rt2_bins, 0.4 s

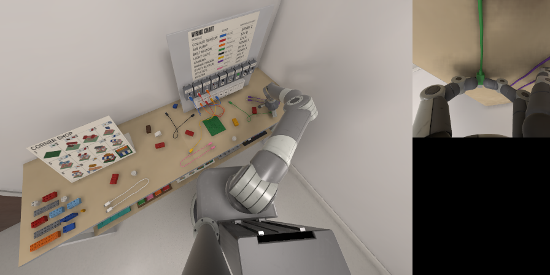R 692 -449 16, 5 -44 -89, 100 0 6, 9, tips 0 -19 158, 30 122 159, 0 14 160, -30 124 157. Base. Head -4 62. Camera 4 152 923, 47 -3 -88, -7 -100 0

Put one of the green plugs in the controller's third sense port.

0 128 128 126 128 128 128 255 128 127 129 128 128 128 128 129 129 128 128 128 128 128 128 128 128
